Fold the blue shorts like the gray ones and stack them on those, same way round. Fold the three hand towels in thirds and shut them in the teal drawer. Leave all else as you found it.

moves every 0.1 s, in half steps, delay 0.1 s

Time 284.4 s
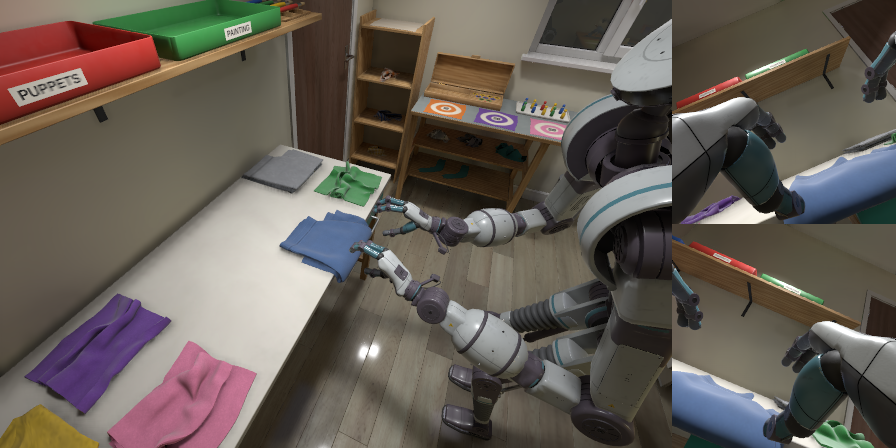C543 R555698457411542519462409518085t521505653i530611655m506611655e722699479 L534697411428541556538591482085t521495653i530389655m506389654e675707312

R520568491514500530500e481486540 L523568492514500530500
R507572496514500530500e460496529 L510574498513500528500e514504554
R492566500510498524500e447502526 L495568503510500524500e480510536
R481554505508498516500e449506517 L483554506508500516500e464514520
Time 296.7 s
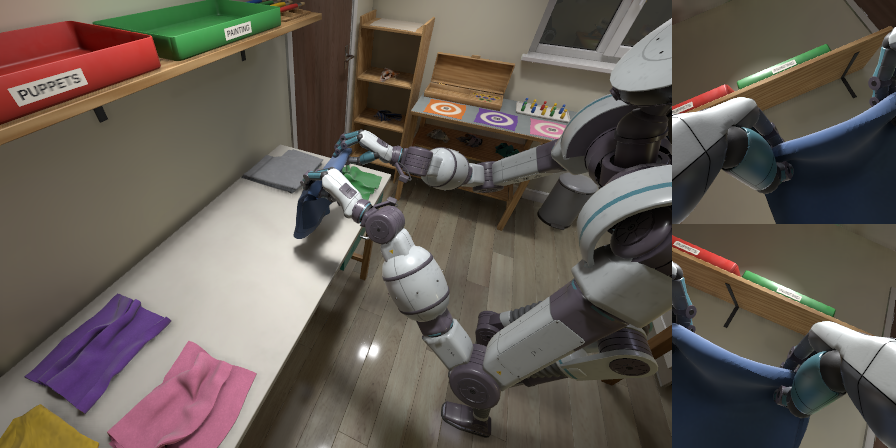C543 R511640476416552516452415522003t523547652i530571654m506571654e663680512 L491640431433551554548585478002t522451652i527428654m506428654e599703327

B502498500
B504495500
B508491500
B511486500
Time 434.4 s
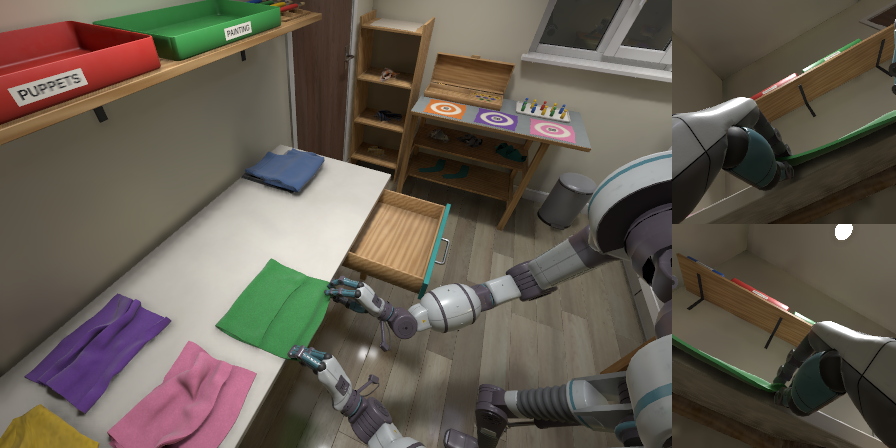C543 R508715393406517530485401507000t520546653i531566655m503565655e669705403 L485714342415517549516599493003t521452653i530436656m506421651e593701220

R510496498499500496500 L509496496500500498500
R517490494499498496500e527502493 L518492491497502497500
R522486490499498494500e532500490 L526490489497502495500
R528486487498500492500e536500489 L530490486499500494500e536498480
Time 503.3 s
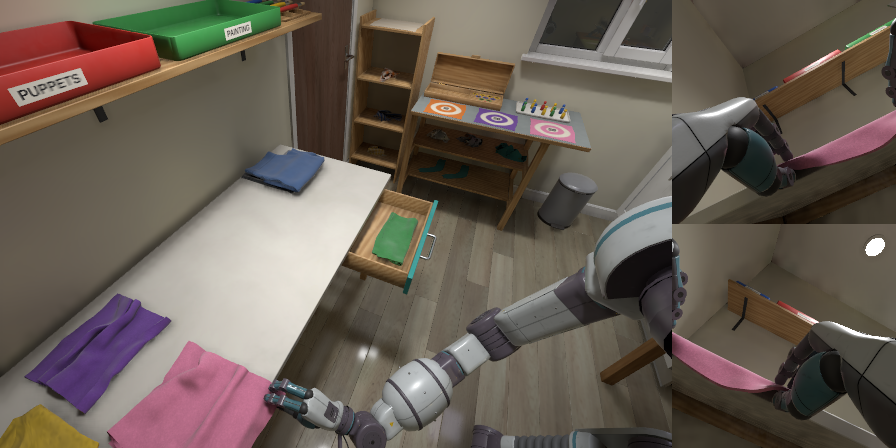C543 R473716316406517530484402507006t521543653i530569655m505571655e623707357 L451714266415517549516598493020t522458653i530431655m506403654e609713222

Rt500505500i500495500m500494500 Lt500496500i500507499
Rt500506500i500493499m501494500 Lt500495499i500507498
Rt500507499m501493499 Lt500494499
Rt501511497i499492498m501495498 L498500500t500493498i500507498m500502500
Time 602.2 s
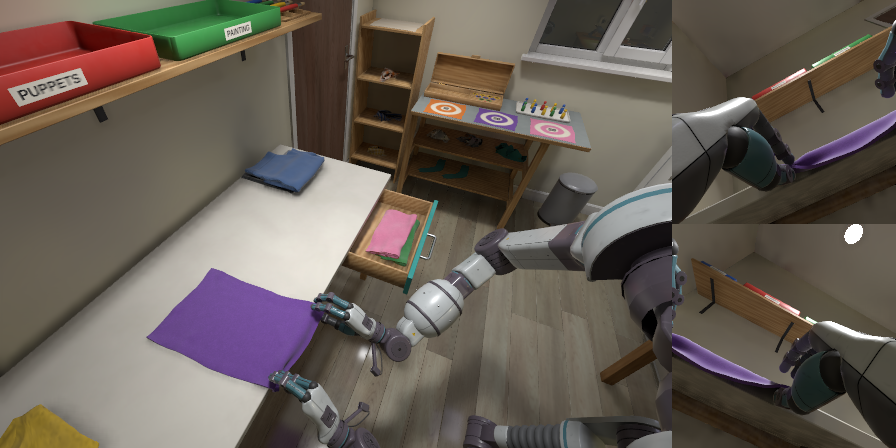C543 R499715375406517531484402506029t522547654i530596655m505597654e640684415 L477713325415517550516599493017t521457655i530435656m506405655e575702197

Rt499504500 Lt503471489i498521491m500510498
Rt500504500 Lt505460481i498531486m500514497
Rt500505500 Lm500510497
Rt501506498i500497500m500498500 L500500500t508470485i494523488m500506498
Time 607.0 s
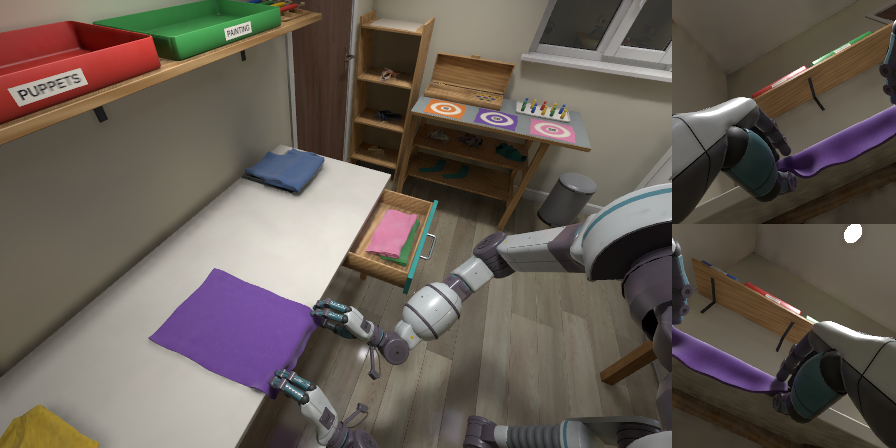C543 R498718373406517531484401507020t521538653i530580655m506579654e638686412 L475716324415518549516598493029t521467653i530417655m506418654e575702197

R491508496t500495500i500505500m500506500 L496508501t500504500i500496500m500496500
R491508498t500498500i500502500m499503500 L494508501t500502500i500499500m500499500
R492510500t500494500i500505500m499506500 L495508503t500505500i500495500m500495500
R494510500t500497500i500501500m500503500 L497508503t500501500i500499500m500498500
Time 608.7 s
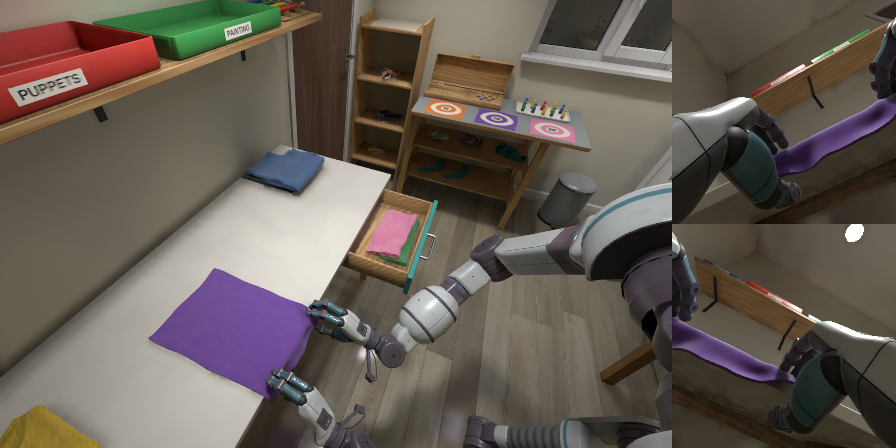C543 R496721373406517530484402507056t521520653i530597655m505597654e636687410 L474719324415518549516598493056t521480653i530404654m506404654e573702199

R496496501t500498500i500501500m500501500 L494498501t500501500m500499500
R492492502 L488498501
R485492498 L484498500
R482498492t501498500i500502500m500501500 L483500498i500499500
R480500487 L485500500
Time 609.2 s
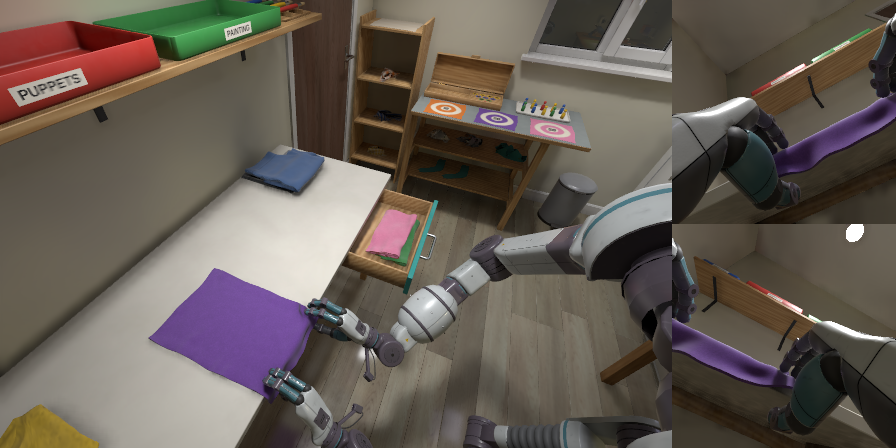C543 R494719373406517531484402507058t521519653i530597655m505598654e635687410 L472718324415518549516598493057t521481653i530404654m506403654e572702199

R482500488t500501500i500498500m500498500 L489500499t500498500i500501500m500502500
R490500492t500506500i500496500 L494498500t501496500i500502500m500501500
R497500497t500502500i500499500m500499500 Lt501489499i500507500m500503500
R502498500t500503500i500497500m500497500 L502496500t500498500i500502500
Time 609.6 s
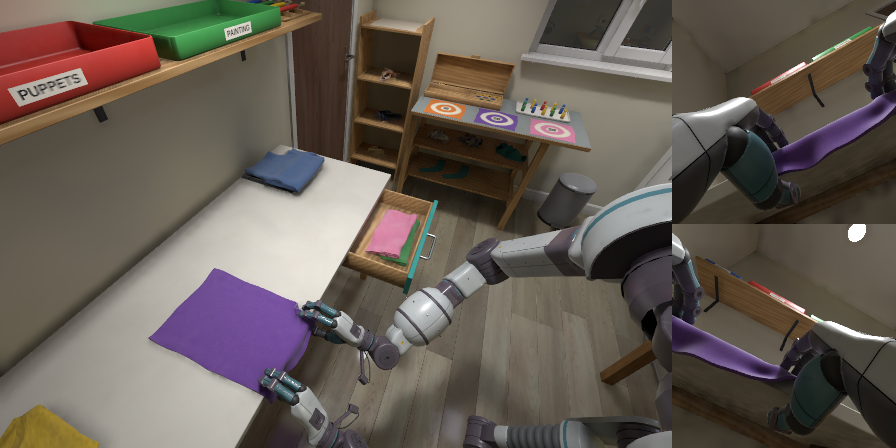C543 R490719370406517531484402507055t521521653i530596655m505596654e632688408 L469718324415518549516598493054t521479653i530405654m506404654e571702199

R504496499t500504500i500496500m500498500 L504494499t500498500i500504500m500505500
R505494497t501516498i500489499m501495499 L506494499t499500500i500502500m500505500
R509494496t500501500i500498500m500498500e501496506 L509494496t500494500i500504500m500501500
R513494495t500501500i500498500m500496500 L513494495t500501500i500500501m500501500
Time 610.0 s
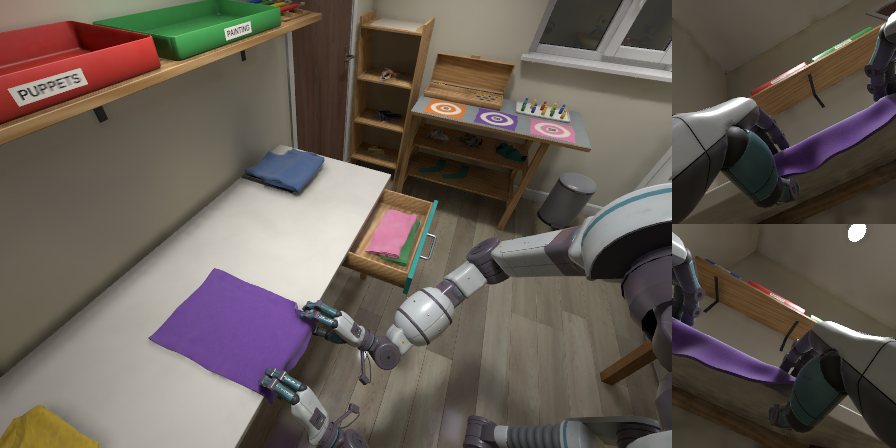C543 R491718370406517530484402507041t522530652i530589654m506593654e633688409 L470717324415518549517598493045t521475653i530410654m506409654e572701198

R513494495t499499501i500497501m500496501 L515492492t500498500i500503500m500503500e514500490
R513494495m500496500 L513492495t500497500i500505500m500505500e513500493
R509492496t500503500i500495500m500495500 L509492496t500496500i500506500m500505500e509500494
R507494496t500504500i500495499m500495500 L505494497t500496500i500505500m500505500e505498495
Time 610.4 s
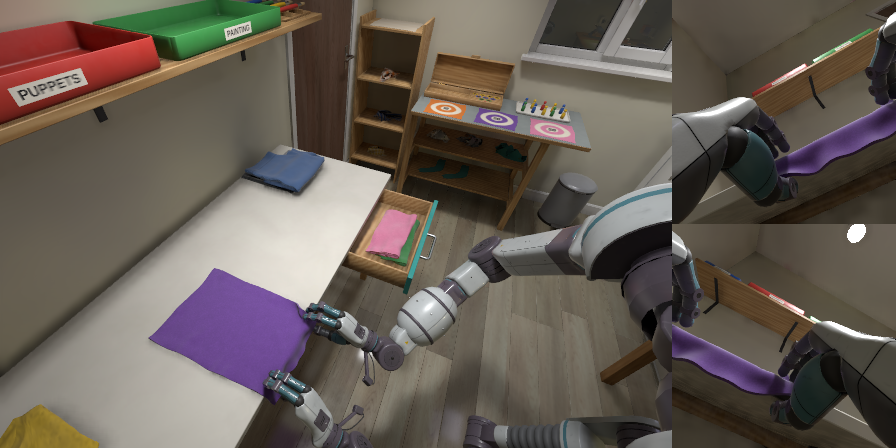C543 R494717369406517531484402507038t521529653i530587655m506589654e635687410 L473715323415518549517598493038t521471653i530414655m506413654e574701197

R506496499t500504500i500494499m500495500 L507496496t500496500i500505500m500505500e504498493
R506494499i500495500m500495500 L505496497i500506500m500505500e505498495
R505496497t500504500i500496500m500495500 L505496497t500495500i500505500m500505500e505500495
R505496497t500504500i500496500m500495500 L504494499i500505500m500505500e503500497
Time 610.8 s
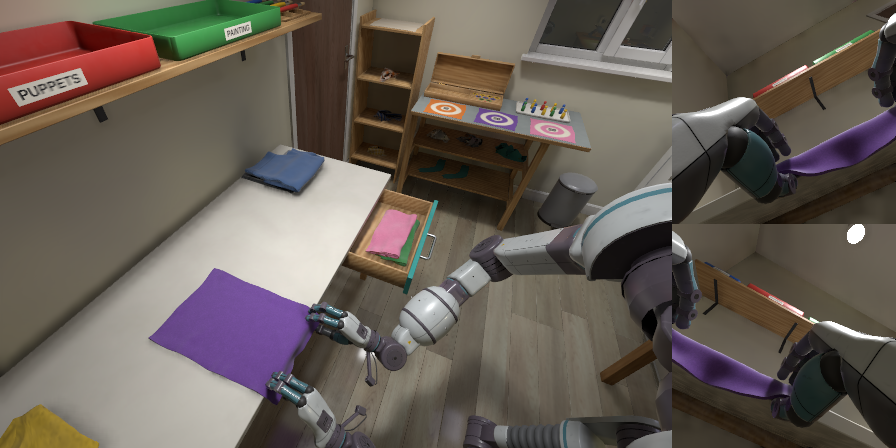C543 R495716368406517530484402507028t521533653i530580654m506582654e636687410 L474715322415518549517598493027t522467653i530420655m506419654e575701196

R504498499t500505500i500495500m500495500 L504496499t500495500i500505500m500505500
R502496500i500496500m500495500 Lt500496500i500505500m500505500
R502498500t500504500i500496500m500495500 L502498500t500496500m500505500
R502498500t500504500 Lt500496500
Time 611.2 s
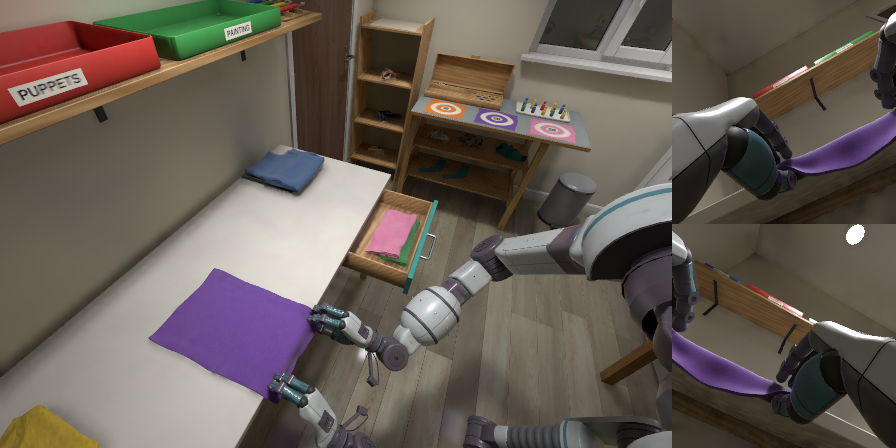C543 R496715368406517530484402507017t522538653i530575654m506576654e636687411 L475714322415518549517598493016t522462653i530426655m506425654e575701195

Rt500504500 Lt500496500
Rt501510497i500493498m500496499 Lt501488497i500510497m500504499
Rt502523492i500484495m500492497 L502500500t502475491i499519493m500508496
Rt504533485i499477490m501488494 Lt504465485i499527489m500512495
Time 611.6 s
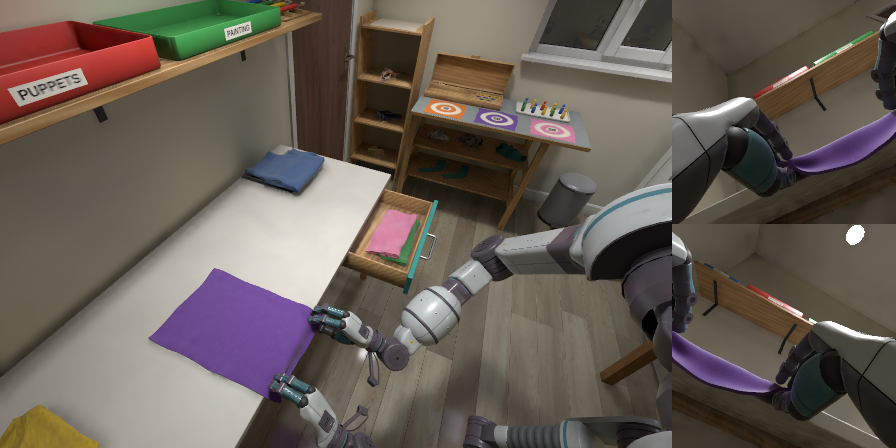C543 R496715368406517531484402507009t522543653i530572654m506573654e636687411 L475713322415518549517598493010t522458653i530427655m506428654e575701195

Rt503529487m501489495 Li499522490
R502500500t503529487
Ri501480491 Lt506471487i502523490m501506497
Rt504529487i502479491m500490496 Lt506470487i503524490m501507497
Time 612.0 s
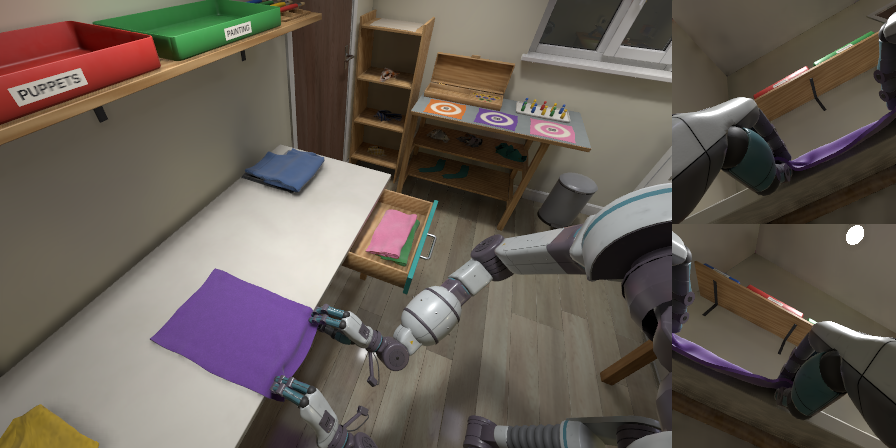C543 R497715368406517531484402507000t521548651i527568653m506569653e637687411 L476713322415518549516598493000t519452651i526431654m506435652e576701195

hold
Rt504530487 Li501525489
Rm501489496 Lt506469486m500508497
Ri495480491m501489495
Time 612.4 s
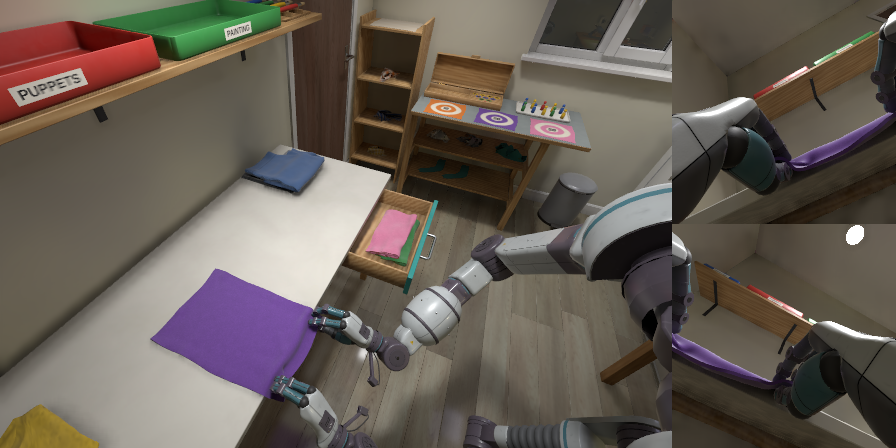C543 R497715368406517531484402507000t523549651i534567653m505568653e637687411 L476713322415518549516598493000t520452651i527431654m506435652e576701195

Rt503530486 Lt504468486i498525489
Ri496478491m501489495 L500500500
Rt506531486i502477490 Lt504467485i497525489
Rm501489495 Li496526489m501507496
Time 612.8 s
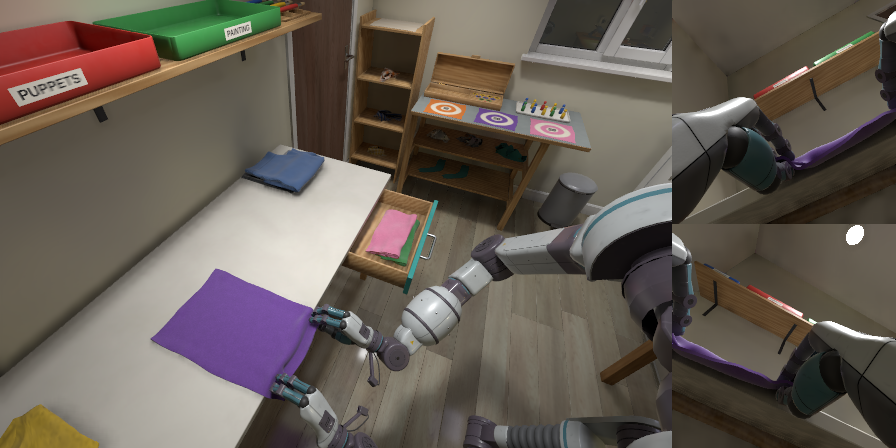C543 R497715368406517531484402507000t521549651i529568654m506568654e637687411 L476713322415518549516598493000t523452652i533433655m505437652e576701195

Rt505531486m500488494
Ri502478490 Lt504466485i498526488m501507497
Rt509531486 Li498527488m501507497
R498502500
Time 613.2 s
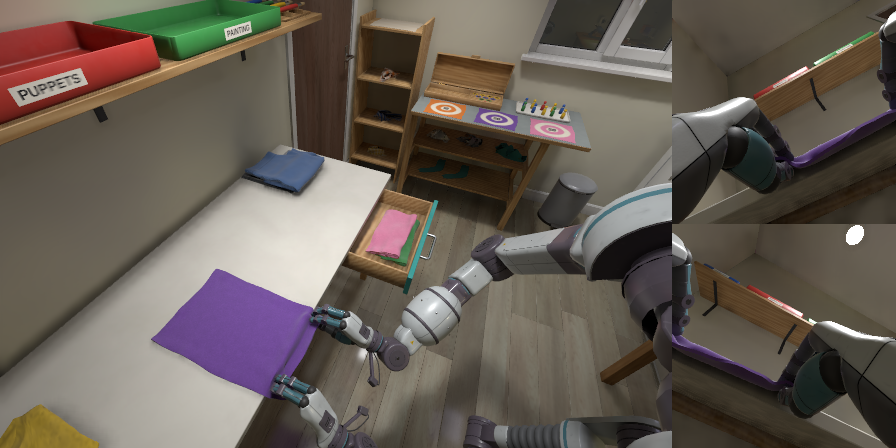C543 R497715368406517531484402507000t518550651i529567654m505568654e637687411 L476713322415518549516598493000t521452652i530433655m506438652e576701195

Lt505465484i498528487m501508496
hold
R500500500
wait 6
R498498500 L500498500
R498490500 L498490500
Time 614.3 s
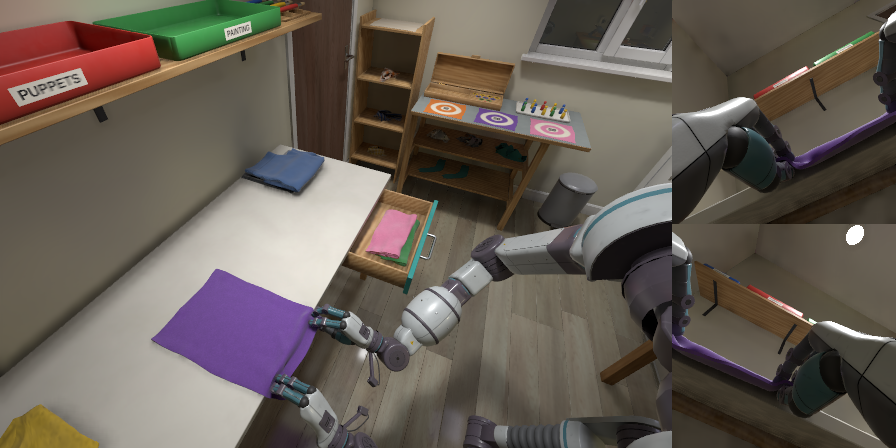C543 R497715368406517531484402507000t518550651i532565654m505568654e637687411 L476713322415518549516598493000t522452653i531433656m506438652e576701195

R498480500 L498480500
R497470503500500498500 L496472501498500499500
R495466503 L497466503
R495462503500500498500 L497462503500500498500
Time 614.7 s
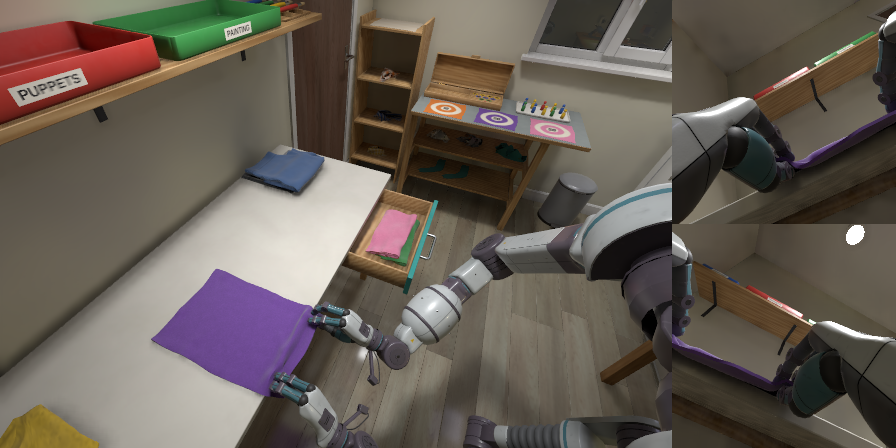C543 R496711368407518531483402507000t518550651i532565654m505568654e637686412 L475709322415519549517598492000t522453653i531433656m506438652e576701194

R495458503 L495458503
R493450506498500499500e499482521 L491452504500500498500
R490444509497500497500 L489444507497500497500
R485436512499500496500 L486436510497500497500e508506508
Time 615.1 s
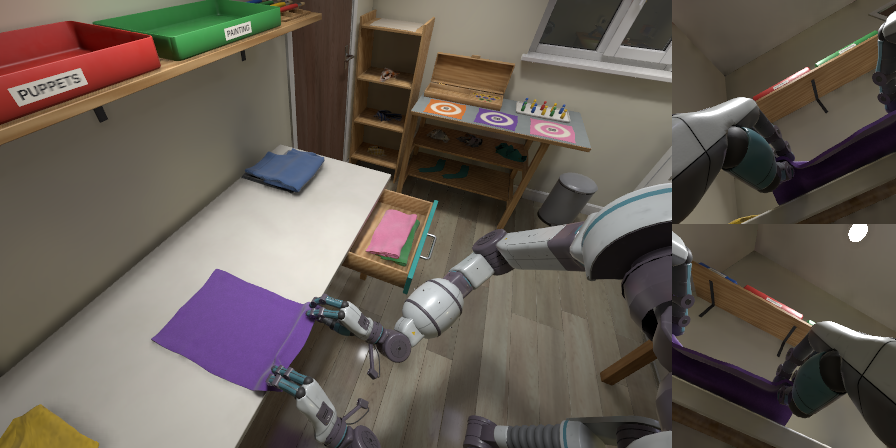C543 R494701369407520531482402509000t518550651i532565654m505568654e637682416 L474700323415520549519598492000t522453653i531433656m506438652e576701193

R483430513499500496500 L483430513499502496500e508510516
R479422516499498496500 L479422516499500496500e506512523
R478418518499498494500 L475416517499500496500e502512531
R478416518 L476414519499500496500e502514539
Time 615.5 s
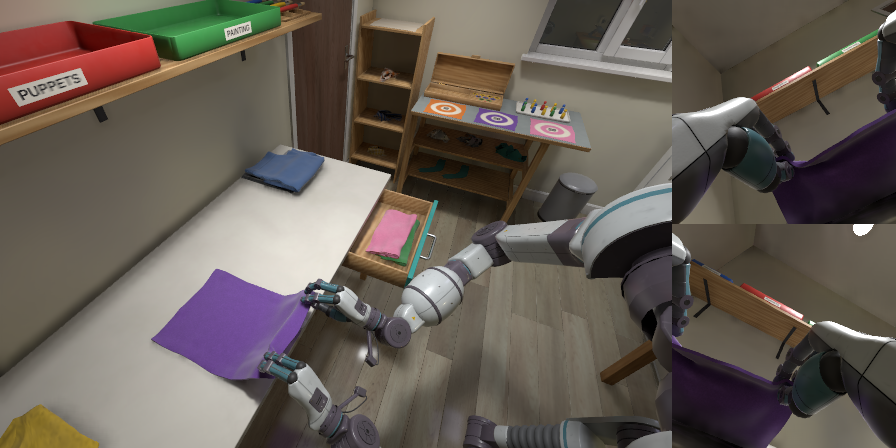C543 R490686372407523530479403509000t518550651i532565654m505568654e636677422 L470685326416524549522597490000t522453653i531433655m506438652e577703198

R480414518497500497500 L477414516497500495500e500514541
R484416517497500497500 L481416515
R485416514499500496500 L483416515499500496500
R487420514499500496500e488472524 L485418514e453494516
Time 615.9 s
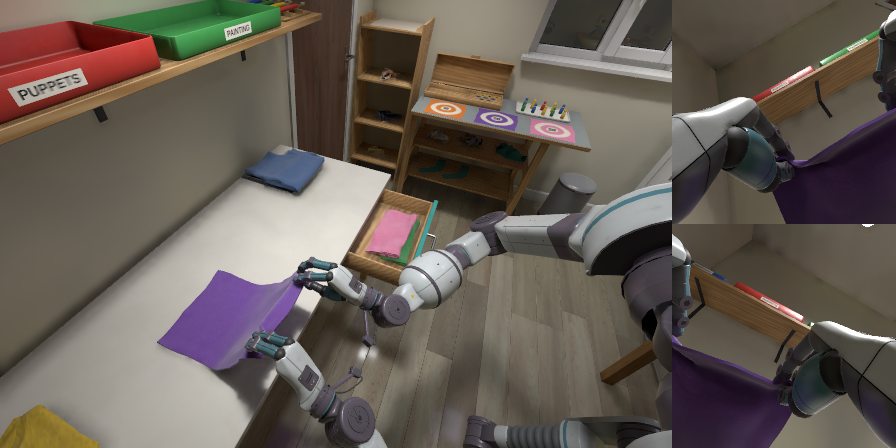C543 R486671375408526530476403511000t518550651i532565654m505568654e635673425 L466669329417527548524596489000t522453653i531433655m506438652e577705205

R487418516e484468525 L487418516500500498500m501508496e435484502
R489420515500500498500e486468524 L487420514
R489420515e485470522 L489420513500500498500t504464483
R491418515500500498500e485468522 L491418515
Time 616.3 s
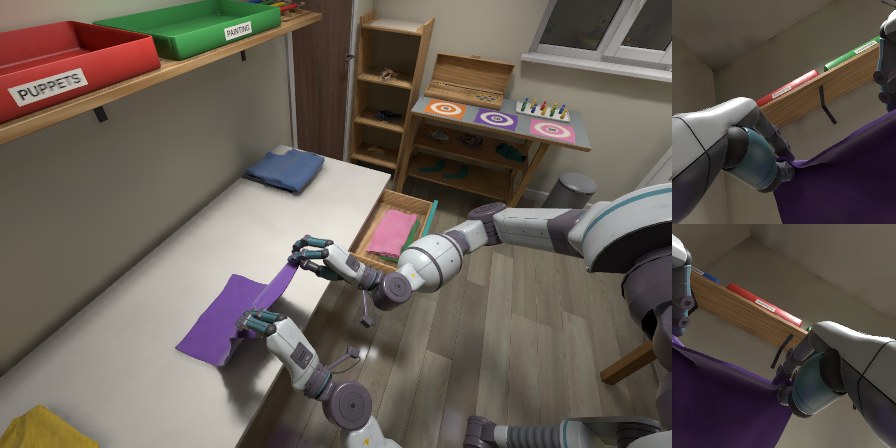C543 R484654378409528530474404512000t518550651i532565654m505568654e632667430 L463653332417528548526596489000t522453653i531433655m506439652e565702207

R493420514e485466522 L491418515498500499500
R495420514500500498500e485466522 L493420514
R495424514e485466520 L495424514500500498500
R497428513500498498500e487468520 L497428513500502498500
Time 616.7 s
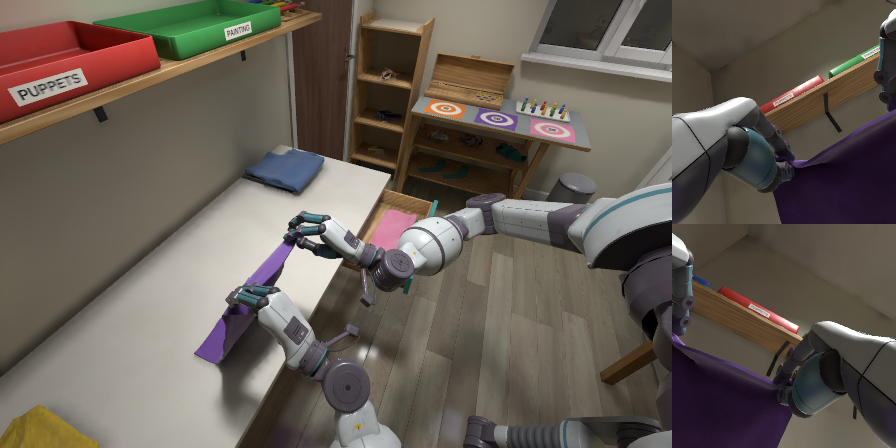C543 R482637381409530530473405512000t518550651i532565654m505568654e628660434 L461636335417530548527595488000t522453653i531433655m506439652e550696209

R501430512e488466519 L501430512
R508434508500500500500e492470518 L506432507
R516432504500500502500e496470516 L514432505
R523438502501500504500e502472514 L521436501500500502500
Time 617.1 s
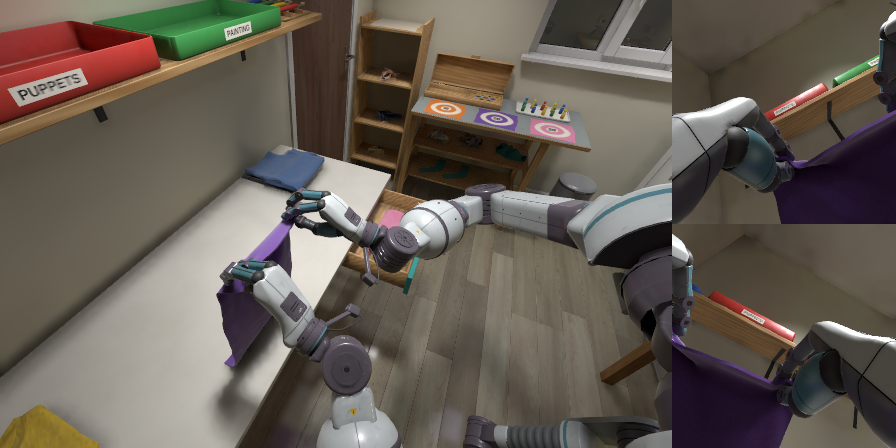C543 R482621384409530529472405513000t518550651i532565654m505568654e626652439 L461619338418530548528595487000t522453653i531433655m506439652e535689213

R529442499 L527440499501500504500
R531454498503500503500 L530454496501500504500
R533468494 L533468494
R537486491501500506500 L537486491503500503500
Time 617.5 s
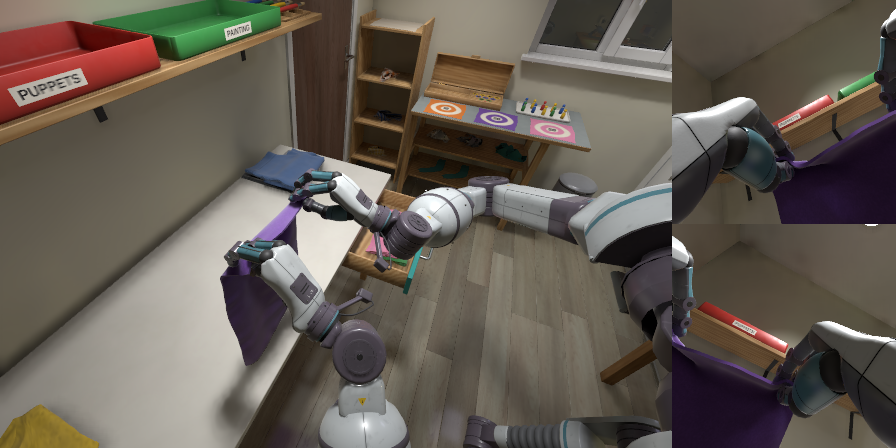C543 R488610384409528530474404511000t518550651i532565654m505568654e628648442 L467609337417529548526596488000t522453653i531433655m506439652e532687215

R540498488502500508500e526502504 L540498488504500507500e527516491
R544510487504500507500 L544508485504500509500e535522485
R546510484504500507500 L545508482502498508500e539522484
R541514483504500507500 L542514485502500508500e544524485
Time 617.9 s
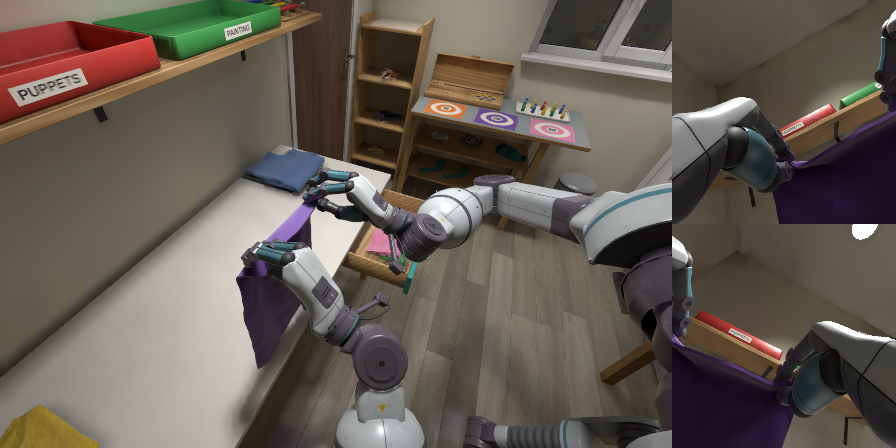C543 R497610381407523530479403510000t518550651i532565654m505568654e634649442 L476608335416524549522597490000t522453653i531433655m506439652e538691213

R534514487502502508500 L536514487504500507500e544522485
R524522490501500506500 L526522489503500505500e542520485
R518522491503500505500 L518522491503500505500e540516486
R515528494503500505500 L515528494501500506500
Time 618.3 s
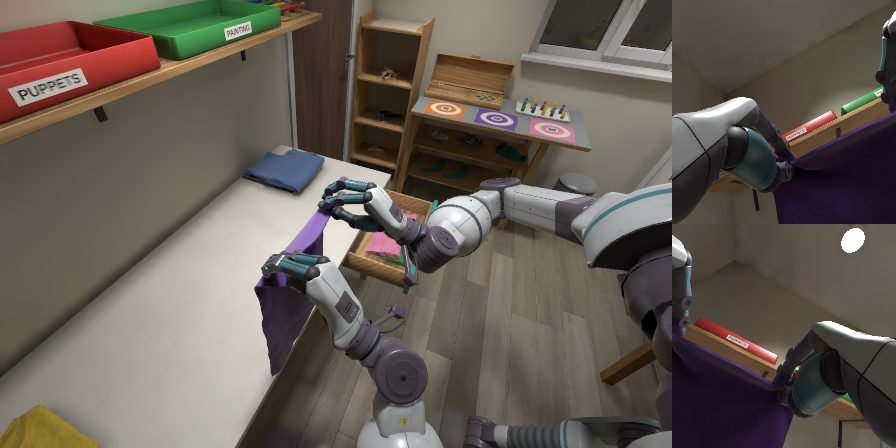C543 R503612378407519530483402508000t518550651i532565654m505568654e638651441 L482611332415519550518598492000t522453653i531433655m506439652e545694210

R513532495 L513532495501500506500
R507536496501500504500 L509538496
R505538497501500504500 L506538499501500504500
R501526498501500504500 L502526500
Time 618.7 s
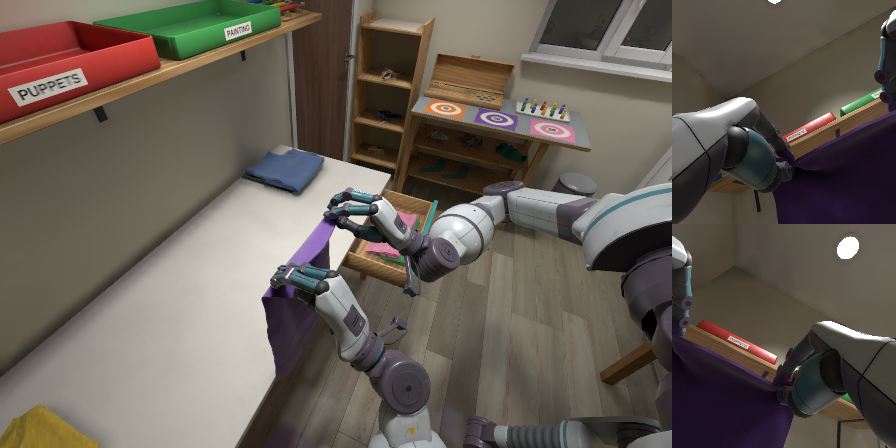C543 R506620377406515531487401506000t518550651i532565654m505568654e643655439 L485618331415516550514599493000t522453653i531433655m506439652e557699207

R500510500
hold
hold
hold
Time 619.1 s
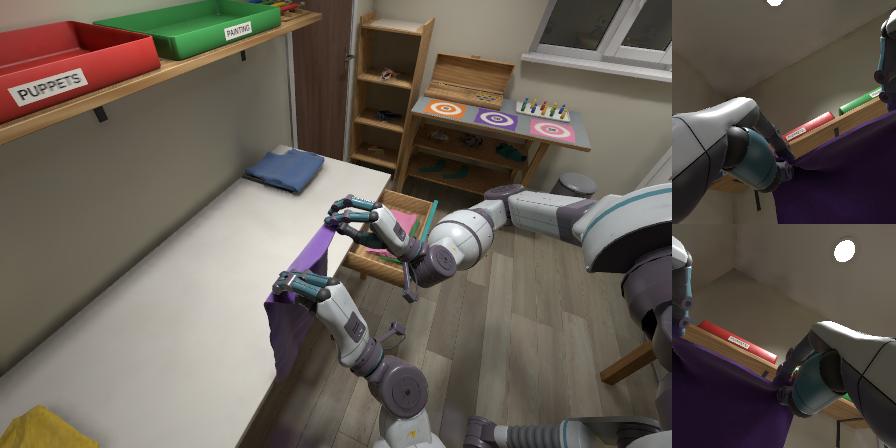C543 R506622377406513531488401506000t518550651i532565654m505568654e643656439 L485620331415515550513599493000t522453653i531433655m506439652e558700207

hold
hold
hold
hold
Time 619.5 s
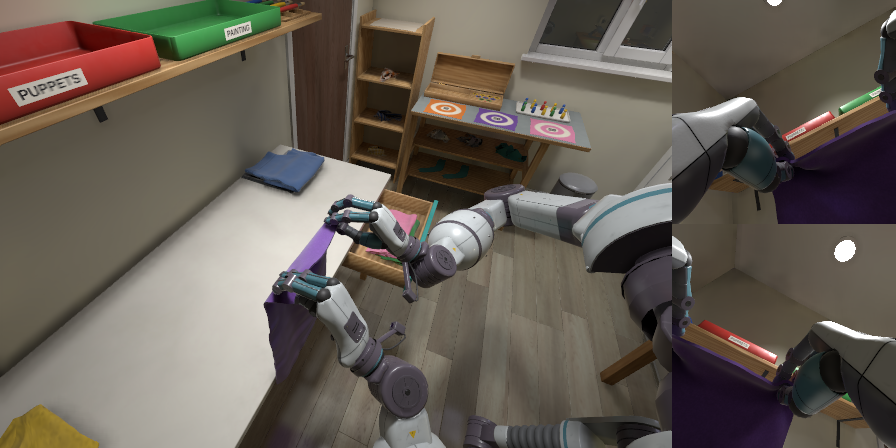C543 R506622377406514531488401506000t518550651i532565654m505568654e643656439 L485620331415515550513599493000t522453653i531433655m506439652e558700207

hold
hold
hold
R487500505499500494500 L487500505499500496500
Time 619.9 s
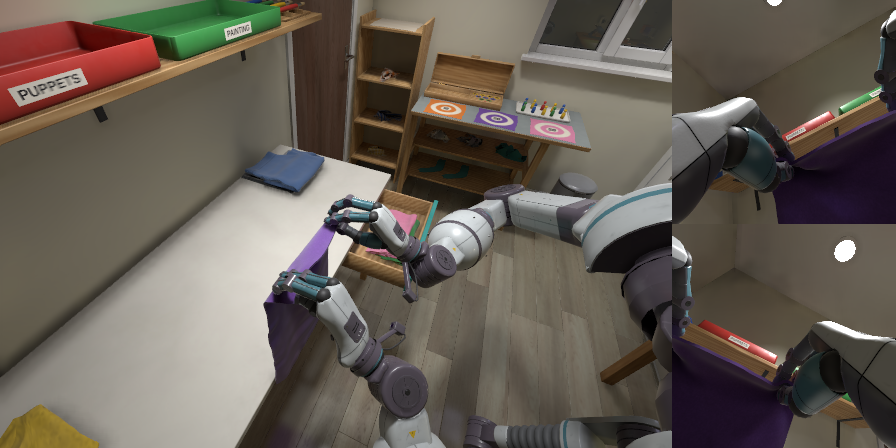C543 R506622377406514531488401506000t518550651i532565654m505568654e643656439 L485620331415515550513599493000t522453653i531433655m506439652e558700207

R474500511496500491500e481488507 L474502511498500490500e467488508
R465502515495500489500 L464502513497500488500e457484511
R461506518495500487500 L462508514495500489500e459484510
R459506519495500487500 L461508516495500489500e462484512
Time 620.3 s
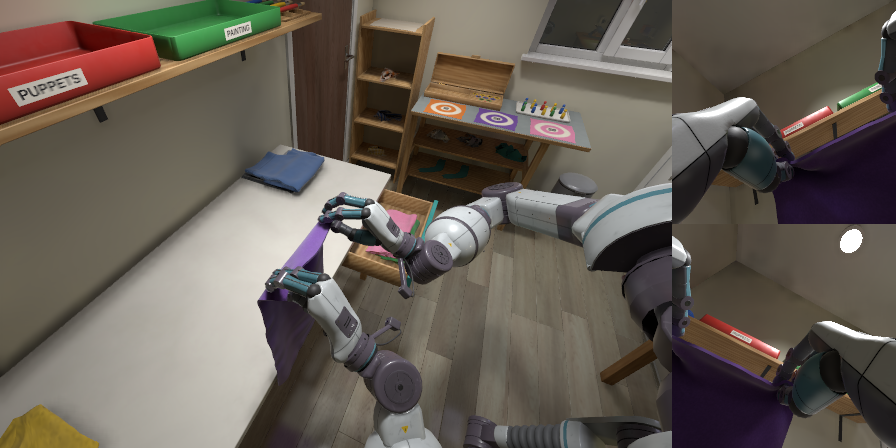C543 R502622379407519530483402508000t518550651i532565654m505568654e640654440 L481621333415520550518598492000t522453653i531433655m506439652e553698208

R459508519495500487500 L459508519495500489500e462482514
R455514520495500487500 L455514520495500487500e462482514
R450522521495500487500 L452524521494500485500e462484514
R444530525495500487500 L444534525494500485500e465484515
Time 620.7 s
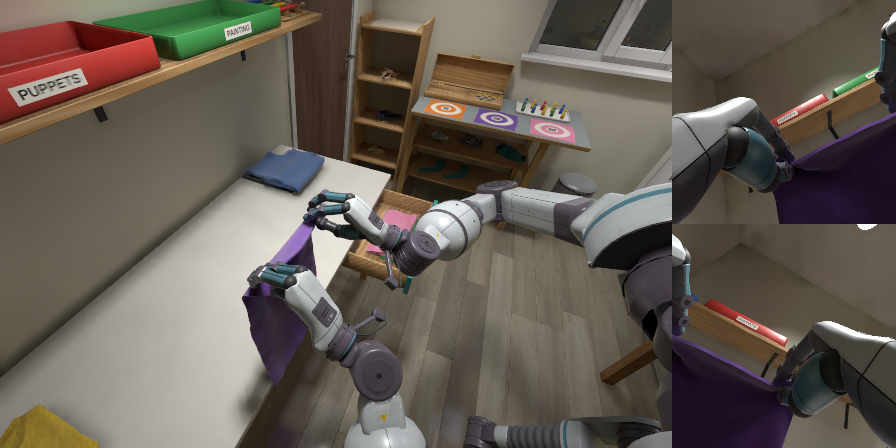C543 R493625383409529530474404512000t518550651i532564653m505568654e635653440 L472623336417528549526596489000t522453653i531433655m506439652e545695211

R441540527494500485500 L440540526492500485500
R439548528494498485500 L439546528492500485500
R437554528494498485500e471504493 L437554528494500485500
R435558529492500485500e467504492 L436558531495500487500
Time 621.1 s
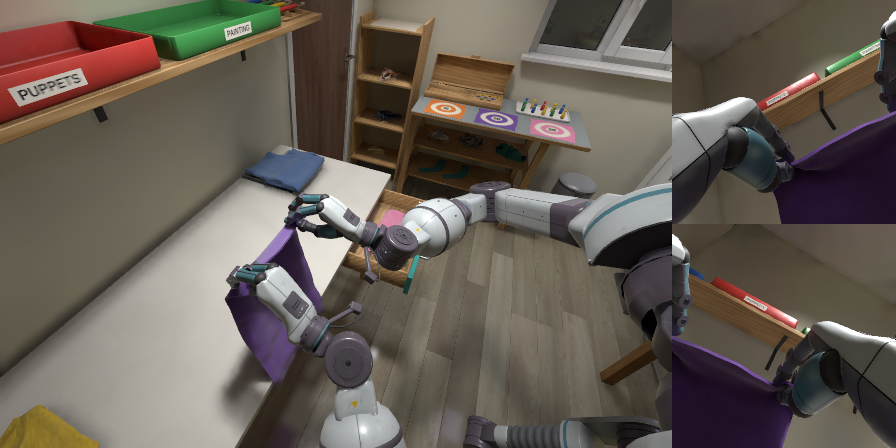C543 R481633388412539528464408516000t518550651i532564653m505568654e629653439 L460632342421539547536592484000t522453653i531434655m506439652e539692215

R433560529492500485500e465504490 L435560529494500485500
R435558527494500485500e464504489 L435556529492502485500
R437556528495500487500e465502490 L437556528492502485500
R439552526495500489500 L441552527495500487500
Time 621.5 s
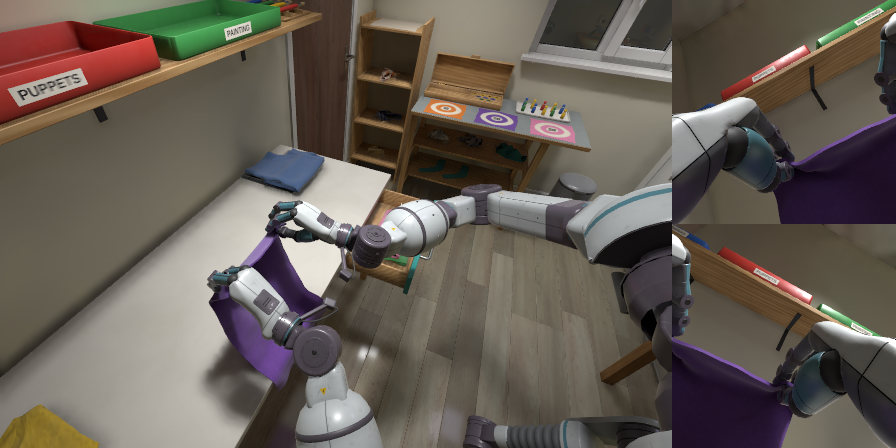C543 R466648395418550526454414521000t518550651i532564653m505568654e620655436 L445646349426550545546586480000t522453653i531434655m506439653e533689221

R441552527495500489500 L443552527497500488500e479488524
R442550525495500489500 L441548527496500491500
R441548527496500491500 L440550526496500491500
R440552524496498491500e461502485 L443554527496502491500
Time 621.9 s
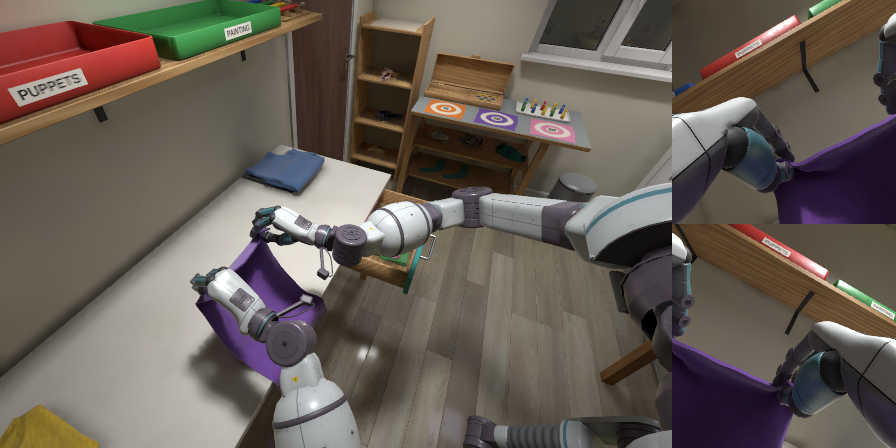C543 R453658401422557524447418524000t518550651i532564653m505568654e612656433 L432657354430557542553582477000t522453653i531434655m506439653e528687227

R441552527496500491500t508531486e459498486 L443552527496502491500
R443550527496500491500 L440550526496500491500
R442552525496500491500 L442552525496500491500
R442554525496500491500m502487494 L445552526496500491500e473482534
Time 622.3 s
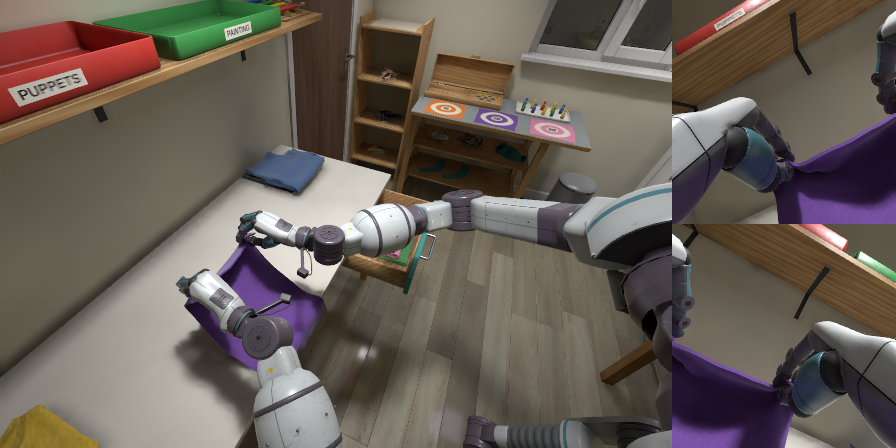C543 R443668406425562522443422526000t518550651i532564653m505568654e605656430 L422667359433562541557578475000t522453653i531434655m506439653e525685232

R442552525496500491500 L443552527495500489500e472478534
R442552525498500490500 L442552525496500491500e475478539
R446548524498500490500 L446548524496500491500
R467532515 L467532515
